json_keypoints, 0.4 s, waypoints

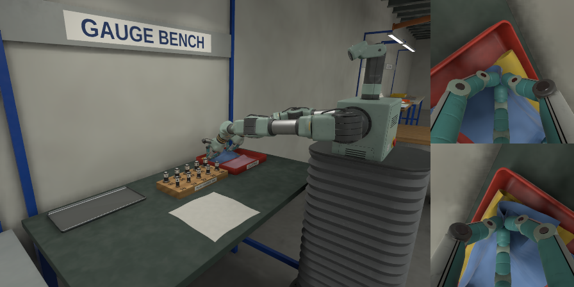R 808 -95 899, 62 0 -78, -78 0 -62, 4, tips 0 -8 146, 8 7 147, -9 7 147. L 799 103 899, 62 -1 -79, 79 0 62, 4, tips 0 8 146, 9 -7 147, -8 -7 147. Base. Camera -192 1156 1372, 64 -72 -26, -75 -67 0
{"right": {"points": [733.4, -94.4, 993.3, 817.5, -94.5, 906.8, 798.9, -94.6, 892.0], "thumb": [0.0, -8.0, 146.5], "index": [8.2, 6.9, 146.8], "middle": [-8.7, 6.7, 146.8]}, "left": {"points": [725.5, 103.6, 993.0, 808.7, 103.0, 905.8, 790.2, 103.0, 891.3], "thumb": [0.0, 7.7, 146.2], "index": [8.9, -6.5, 146.8], "middle": [-8.0, -6.8, 146.5]}, "base": [0.0, 0.0, 0.000]}

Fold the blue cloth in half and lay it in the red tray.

{"right": {"points": [737.0, -94.6, 987.6, 820.8, -94.4, 901.2, 805.3, -94.4, 888.5], "thumb": [0.0, -2.3, 143.6], "index": [9.0, 4.7, 146.4], "middle": [-9.0, 5.3, 146.5]}, "left": {"points": [728.3, 103.3, 988.9, 810.3, 102.7, 900.6, 794.6, 102.6, 888.3], "thumb": [0.0, 2.1, 143.4], "index": [9.0, -5.0, 146.8], "middle": [-8.0, -5.0, 146.9]}}
